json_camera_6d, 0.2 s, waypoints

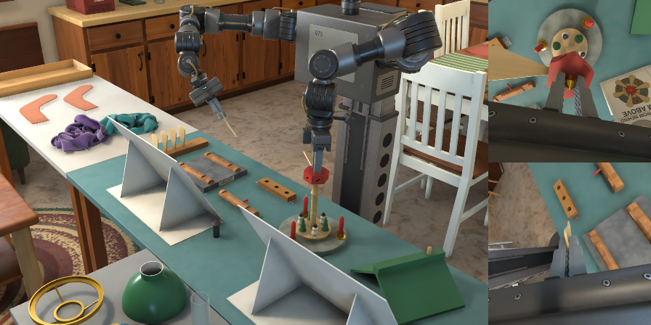R -77 -164 1794, 56 83 1, -82 55 -12, 2. L 202 12 1443, 1 89 46, 4 46 -89, 15. Base. Camera 912, -1 -89 -46
{"right": {"position": [-0.077, -0.164, 1.794], "rotation": [0.106, -0.059, -0.993, -0.824, 0.553, -0.121], "gripper": 0.002}, "left": {"position": [0.202, 0.012, 1.443], "rotation": [0.999, -0.025, 0.033, 0.041, 0.460, -0.887], "gripper": 0.015}, "base": [0.000, 0.000, 0.000]}

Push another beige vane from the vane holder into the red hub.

{"right": {"position": [-0.042, -0.139, 1.748], "rotation": [-0.033, -0.125, -0.992, -0.787, 0.615, -0.052], "gripper": 0.000}, "left": {"position": [0.202, 0.012, 1.443], "rotation": [0.994, 0.043, -0.098, -0.107, 0.458, -0.882], "gripper": 0.000}, "base": [0.000, 0.000, 0.000]}
